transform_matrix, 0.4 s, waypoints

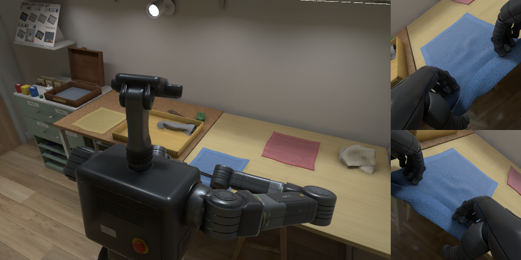R 378 -79 772, -6 15 -99, 98 18 -3, 50, tips 15 14 125, 21 79 125, 4 79 125, -12 80 122, -27 82 109. L 386 67 769, -5 -15 -99, -99 17 2, 50, tips 15 -14 124, 21 -79 125, 5 -79 125, -12 -79 121, -27 -82 109. Base. Camera -379 -359 1602, 76 36 -54, 43 -90 -1
right matrix: -0.171 0.984 -0.055 0.378 0.973 0.178 0.148 -0.079 0.156 -0.028 -0.987 0.772; gripper: 0.050; thumb: 0.015 0.014 0.125; index: 0.021 0.079 0.125; middle: 0.004 0.079 0.125; ring: -0.012 0.080 0.122; little: -0.027 0.082 0.109
left matrix: -0.163 -0.985 -0.051 0.386 -0.974 0.169 -0.153 0.067 0.159 0.024 -0.987 0.769; gripper: 0.050; thumb: 0.015 -0.014 0.124; index: 0.021 -0.079 0.125; middle: 0.005 -0.079 0.125; ring: -0.012 -0.079 0.121; little: -0.027 -0.082 0.109
base: 0.000 0.000 0.000

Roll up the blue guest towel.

right matrix: -0.207 0.958 0.200 0.378 0.972 0.178 0.151 -0.079 0.109 0.226 -0.968 0.764; middle: 0.004 0.080 0.125; ring: -0.013 0.080 0.121
left matrix: -0.198 -0.960 0.197 0.384 -0.974 0.170 -0.151 0.066 0.112 -0.222 -0.969 0.761; thumb: 0.015 -0.015 0.125; index: 0.021 -0.078 0.126; middle: 0.004 -0.081 0.126; ring: -0.012 -0.080 0.122
base: 0.000 -0.001 0.000
